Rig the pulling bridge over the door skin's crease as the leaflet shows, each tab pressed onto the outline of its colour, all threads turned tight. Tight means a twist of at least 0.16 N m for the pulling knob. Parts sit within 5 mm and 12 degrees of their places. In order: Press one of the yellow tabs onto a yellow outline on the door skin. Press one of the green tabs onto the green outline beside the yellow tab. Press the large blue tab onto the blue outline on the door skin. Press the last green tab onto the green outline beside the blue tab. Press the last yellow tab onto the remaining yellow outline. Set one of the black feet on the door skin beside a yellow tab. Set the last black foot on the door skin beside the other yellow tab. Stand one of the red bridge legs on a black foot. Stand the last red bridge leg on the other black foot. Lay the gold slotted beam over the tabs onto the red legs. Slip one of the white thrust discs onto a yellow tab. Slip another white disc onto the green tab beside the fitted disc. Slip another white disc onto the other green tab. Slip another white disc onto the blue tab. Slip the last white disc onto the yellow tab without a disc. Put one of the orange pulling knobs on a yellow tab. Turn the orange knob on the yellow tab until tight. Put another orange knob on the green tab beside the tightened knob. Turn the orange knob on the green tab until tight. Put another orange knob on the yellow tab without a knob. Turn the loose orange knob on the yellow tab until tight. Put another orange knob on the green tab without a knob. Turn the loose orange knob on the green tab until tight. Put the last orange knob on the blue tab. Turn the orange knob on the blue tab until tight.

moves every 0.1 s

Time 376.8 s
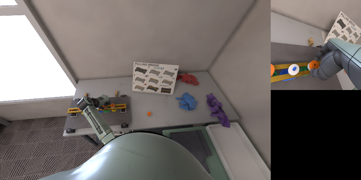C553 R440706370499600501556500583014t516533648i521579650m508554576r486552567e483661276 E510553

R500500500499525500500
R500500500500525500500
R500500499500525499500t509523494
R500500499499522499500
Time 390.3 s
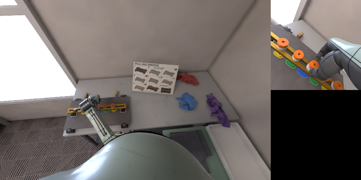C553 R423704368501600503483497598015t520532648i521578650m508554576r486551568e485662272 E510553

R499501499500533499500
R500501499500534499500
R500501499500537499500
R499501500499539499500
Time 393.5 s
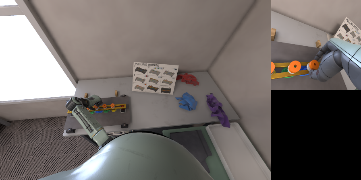C553 R423704368500600499542500591023t520527649i520586650m508552589r486548580e475658279 E510553

R500500500501465501500
R500501501500467501500
R500500501500468501500
R500500500500468501500
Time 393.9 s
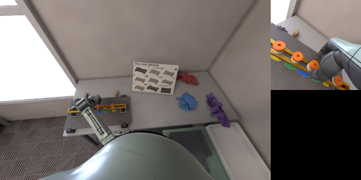C553 R423704368501600500497500600023t520527649i520586650m508552589r486548580e484662274 E510553

R500501500500469501500
R500500501500471501500
R500500501500471501500
R500500501500470501500
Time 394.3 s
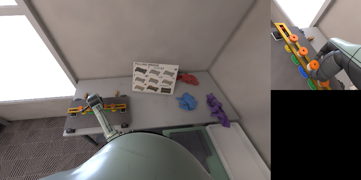C553 R423704368501600500446500584023t520527649i520586650m508552589r486548580e489663274 E510553

R500500501500470501500
R500500500499470501500
R500500500499469501500
R500500501499468500500
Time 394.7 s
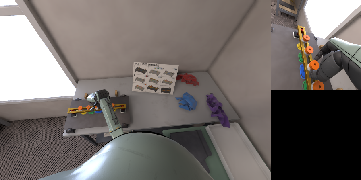C553 R423704368500600501414500550023t520527649i520586650m508552589r486548580e489661281 E510553

R500500501499466500500
R500500501499465500500
R500500501499464500500
R499500500498462500500
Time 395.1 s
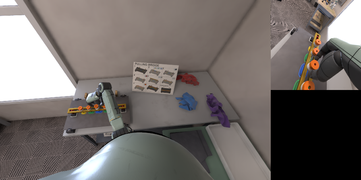C553 R423704369501600501400501506023t520527649i520586650m508552589r486548580e486654294 E510553

R499499500498461500500
R500499500499463500500
R500499500499465500500
R500499500499467500500t500502500i500497500
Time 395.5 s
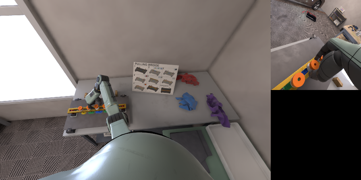C553 R423704368500600501413500450023t520527649i520586650m508552589r486548580e479642310 E510553

R500498500499473499500t500504500i500494499r500500499
R500499499499480499500t499500500i500498500r501500500
R500499499500489500500t500502500i500496500
Rt500504500i500495500
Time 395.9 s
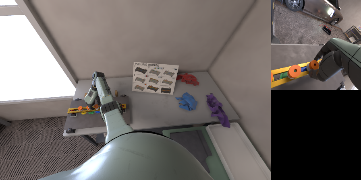C553 R423704368499600500439500421020t519529649i520583650m508552589r487548580e474632319 E510553

hold
Rt500501500i500497500r499500500
Rt501508498i502491498m500500499r499500498
Rt502515496i503484495m500500496r500500496
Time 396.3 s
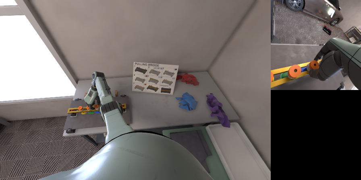C553 R423704368500600500439500421017t519531649i520580651m508552589r487548579e473632319 E510553

Rt502519495i503480494
R500499500500504499500m500500496r500500496
R501499500500513500500t502519495i503481494m500500496r500500497
R501500500500523500500m500500496r500500497
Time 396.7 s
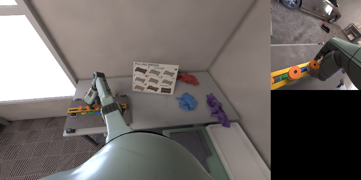C553 R423704368500600500431500427015t519532648i521578650m508553584r487548574e475635316 E510553

R501499500500530500500m500500496r500501497
R501500500500533500500
R501500500500535501500t504519495m500500496r500501497
R501500500501537501500
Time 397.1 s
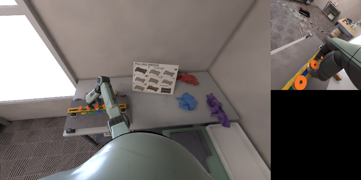C553 R423704368500600499405500469014t518532648i521578650m508553580r487549571e483648304 E510553

R501500500501539500500t505519495m500501497r500501497
R501500499500539500500
R501500499500537500500
R501500499501535500500m500501499r499502499
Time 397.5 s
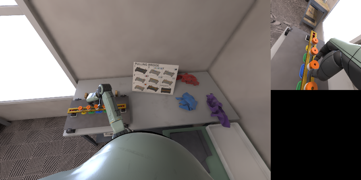C553 R423704369500600499404500527015t518532648i521579650m508554577r487550568e488658288 E510553

R500500499501534500500
R500500499501532500500
R500500499501530500500
R500500499501530499500
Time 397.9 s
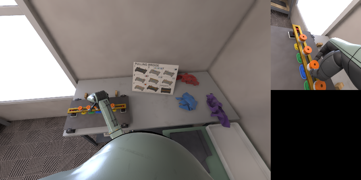C553 R423704369499600500428500570015t518532648i521579650m508554576r486552567e490662277 E510553

R500500499500530499500t506519495
R500500499500530500500
R500500499501530499500
R500500499501530499500
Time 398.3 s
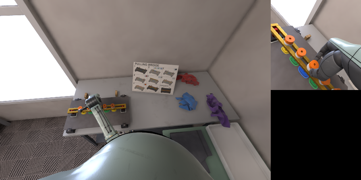C553 R423704368499600500462500592015t519532648i521579650m508554576r486552567e488663273 E510553

R499500499500531499500
R499500499500532499500
R499500499500532499500
R499500499500534499500
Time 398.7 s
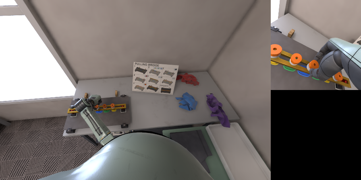C553 R423704368499600500509500600015t520532648i521579650m508554576r486552567e481661275 E510553

R499500499500537499500
R499500499500538499500
R498500499499539499500
R498500499499540499500
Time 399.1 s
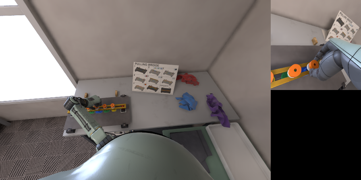C553 R423705368499600501567500574015t520532648i521579650m508554576r486552567e469654283 E510553

R499500500499539499500
R499499500499535499500
R499499500499533499500
R499500500499532499500t504514497i501486497
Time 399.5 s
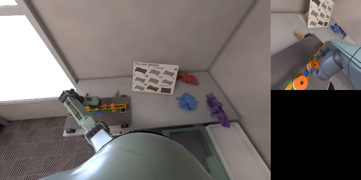C553 R423705368500600501596500527015t519532648i521579650m508554576r486552567e457642295 E510553

R499499500499528500500t501505499i500495499
R499499500499522500500t500499500i501500500
R500499500499513500500i501500500
Rt500499500i500500499
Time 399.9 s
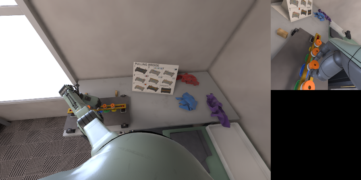C553 R423705368500600501600500494018t519531648i522581650m508554576r486552567e451631304 E510553

Rt501499500i500500499
R500500499t501497500i500502500
Rt501496500i500503500
R500500500500498500500t500497500
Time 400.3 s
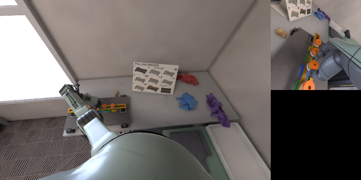C553 R423704368500600500600500494021t520528648i521582650m508554576r486552567e451631305 E510553

R500500500500489500500t500499500i499502500m500499505r500498504
R500500500500479500500m500498509r501497508
R500500499500471500500i499501500m500498509r501497508
R500500499500467500500i499501500m500500507r500499507
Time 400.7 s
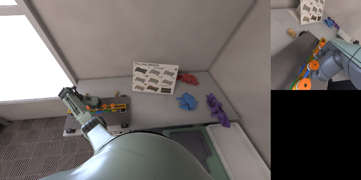C553 R423704368500600500599500517023t520527648i520584650m508553582r486549573e456640297 E510553

R501500499501466500500m500500503r500499505
R501500500501464500500m500500503r500500503
R500501500501461500500r500500502
R500501500501460500500m500500503
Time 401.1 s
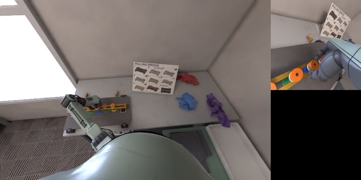C553 R423704368500600499575500566023t520527648i520585650m508552588r487548579e467653284 E510553

R501500500501461500500
R501500500500462501500
R500501500500463501500
R500501501501466501500
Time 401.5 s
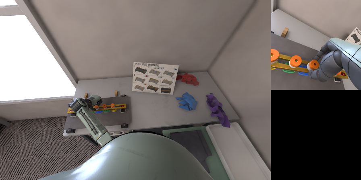C553 R423704368501600499525500597023t520527648i520585650m508552590r486549580e480660276 E510553

R500500501501468501500
R500500501500468501500
R500500500500469501500
R500500500500471501500
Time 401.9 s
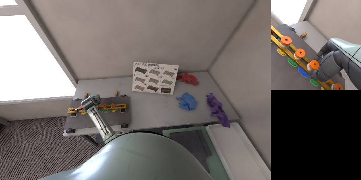C553 R423704368501600501469500595023t520527648i520585650m508552590r486549580e487663273 E510553

R500501501499471501500
R500500501499470501500
R500500501500470501500
R500500501500470501500
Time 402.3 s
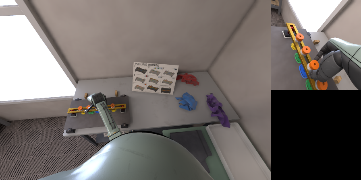C553 R423705368501600501430500571023t520527648i520585650m508552590r486549580e490662276 E510553

R500500501499470501500
R499500500499468501500
R499500500499467500500
R500500501499466500500
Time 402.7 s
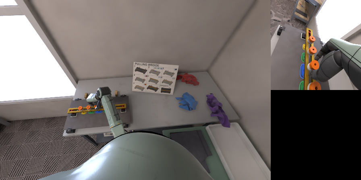C553 R423705368501600502404500529023t520527648i520585650m508552590r486549580e488659286 E510553

R500499501498464500500
R499499500498462500500
R500499500499462500500
R500499500499463500500
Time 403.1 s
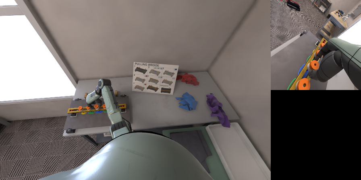C553 R423705368500600501404500472023t520527648i520585650m508552590r486549580e484650301 E510553

R499499500499464500500
R500499500499467499500t500502500i500498500
R500499500499473499500t500503500i500496500m500500499
R499498500499481500500t499500500i500499500m500501500
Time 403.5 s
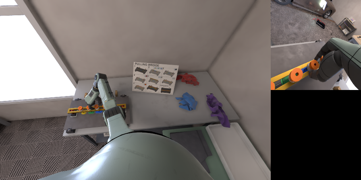C553 R423705368500600501429500430021t520528648i520584650m508552590r486549580e476636315 E510553

R500499500499491500500t499502500i500497500
Rt500504500i501495500
R501499499500500499500
Rt500504500i500495500
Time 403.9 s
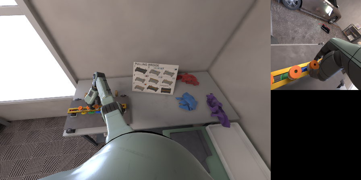C553 R423704368500600500435500424017t519531649i521581650m508553590r486549580e474633318 E510553

R500500500500500500500t500504499i500495499m500500499
Rt501511498i501488497m500500496r500500497
Rt502518495i503482494r500500496
R500500500500504500500t502518495i503482494m500500496
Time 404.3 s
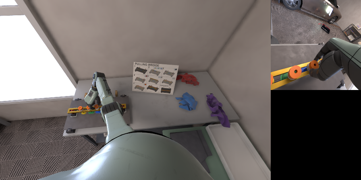C553 R423704368500600500435500424014t519532648i520578650m508553586r486549577e474633318 E510553

R500500500500514500500t502520495i503481495m500500496r500500497
R501500500500524500500i503481495m500500496r500500497
R501500500500531500500m500500496r500500497
R501500500500534500500t502519495m500500496r500501497
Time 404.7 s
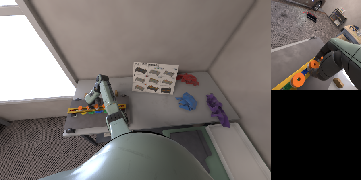C553 R423704368500600500411500455014t519533648i521579650m508553581r486549573e480643310 E510553

R501501500501536500500r500501497
R500501500501538500500m500500497r500501497
R501500499501539500500m500500497r500501497
R501501499501538501500
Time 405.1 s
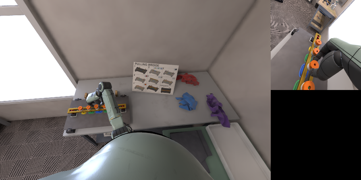C553 R423705368500600500401500512014t519533648i521579650m508553577r486550569e487655293 E510553

R500501500500535501500
R500500499500533500500t503519495m500501499r500501498
R500500499501533499500
R500501499501532499500
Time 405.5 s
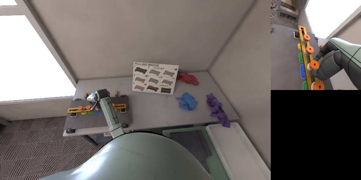C553 R423705368500600500420500560015t519533648i521579650m508554576r486551567e489661280 E510553

R500500499501530500500
R500500499501530500500
R500501499500530499500
R500501499500530499500
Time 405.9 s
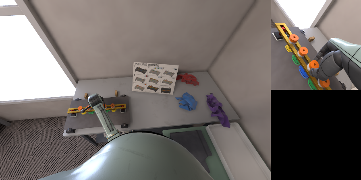C553 R423705368499600500455500589014t519533648i521579650m508554576r486551567e489663274 E510553

R500501499501530499500
R500500499501530499500
R500500499500531499500
R500501499500532499500
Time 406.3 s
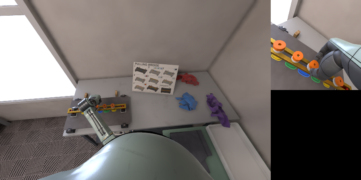C553 R423705368499600500501500600014t519533648i521579650m508554576r486551567e485662273 E510553

R499501499500532499500
R499501499499534499500
R499500499499537499500
R499501499499538499500
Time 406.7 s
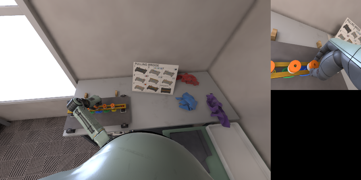C553 R423705368499600501552500585014t519533648i521579650m508554576r486551567e475658279 E510553

R499501499499540499500t504518495
R499500499499541499500
R499500499499538499500
R499500500499535499500
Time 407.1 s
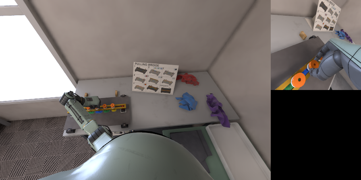C553 R423705368499600501591500541014t521533649i521579650m508554576r486551567e461647290 E510553

R499500500499533499500
R499500500499530499500t501511498i501488497
R499500500499526500500t500502500i500498500
R500500500499519500500t500499500i500501500
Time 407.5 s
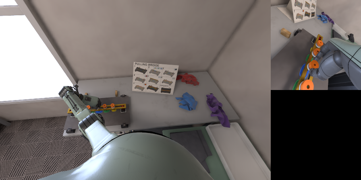C553 R423705368500600501600500499016t520532649i520580651m508554576r486551567e452634302 E510553

R500500500499510500500
Rt501499500
Ri500501500
Rt501496500i500504500
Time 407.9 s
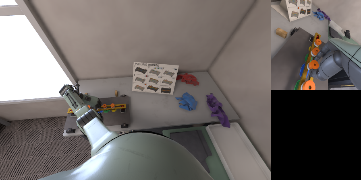C553 R423705368500600501600500494018t520530649i520582651m508554576r486551567e451630305 E510553

Rt500494499i499506499m500499505r500498505
Rt499496499i499504499m500498509r500497507
Rt499499500i499501500m500498509r500497508
R500500500500496500500i500499500m499500507r500499507
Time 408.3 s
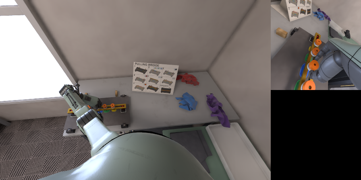C553 R423705368500600500600500495024t520526648i519586650m508552585r486548575e451630305 E510553

R500500500500486500500m500499504r500500505
R500500499500477500500m500500503r500501504
R501500499500471500500m500500503r500500502
R501500499500468500500
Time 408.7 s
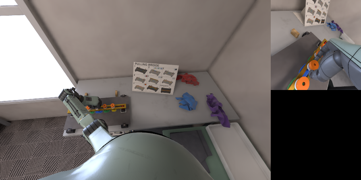C553 R423705368500600500595500532023t520527649i520585650m508552589r486548579e456641296 E510553

R500500500501466500500
R500501500501463500500
R501501500500461500500
R501500500501461500500
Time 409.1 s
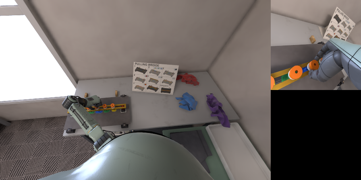C553 R423705368500600499562500578023t520527649i520585650m508552590r486548580e468653284 E510553

R500500500501462501500
R500501500500462501500
R500500500500464501500
R500500501501467501500
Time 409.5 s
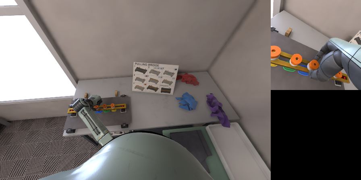C553 R423705368501600500510500599023t520527649i520585650m508552590r486548580e480660275 E510553

R500500501501468501500
R500500500500469501500
R500500500500470501500
R500501501500471501500
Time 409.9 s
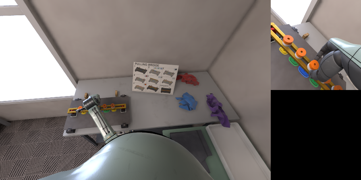C553 R423705368501600500463500593023t520527649i520585650m508552590r486548580e487663273 E510553

R500501501500471501500
R500500501500470501500
R500500501499470501500
R500500500499471501500
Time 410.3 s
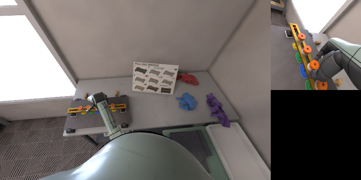C553 R423705368501600501426500567023t520527649i520585650m508552590r486548580e490662276 E510553

R500500500499470501500
R499500501499468500500
R499500501499467500500
R500499501499466501500
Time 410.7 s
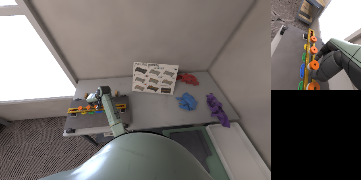C553 R423705368501600501403500523023t520527649i520585650m508552590r486548580e488659286 E510553

R500499500499464501500
R500500500499463500500
R500500501499463499500
R499499500499463500500
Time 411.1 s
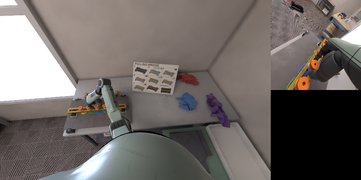C553 R423705369500600501406500467023t520527649i520585650m508552590r486548580e484650301 E510553

R499498500498465500500t500502500i500499500
R500499500499471499500t500503500i500498500m500501500
R500499500499479499500t500508499i500493499m500500497r500501498
R500499499499489500500t500502500i500498500m500501500r501500500
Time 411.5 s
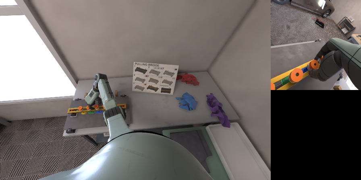C553 R423705369500600500426500433017t520531648i520582649m508552588r486549579e477638314 E510553

Rt499504500i500496500m500500501r500500501
Rt499498500
Rt500498500i500496500
Rt501500500i500501500
Rt501509499i501493499m500500498r500500498
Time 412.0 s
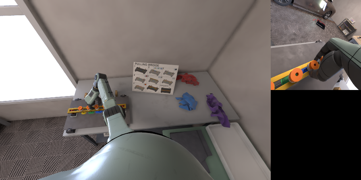C553 R423705368500600500426500432018t519530649i520580650m508552590r486548580e476637315 E510553

Rt501516497i502487497m500499496r500500496
R501500500500502500500t502520495i503482495
R500500500500511500500m500500496r500500496
R500500500500522500500t502519495i503481495m500500496r500500497
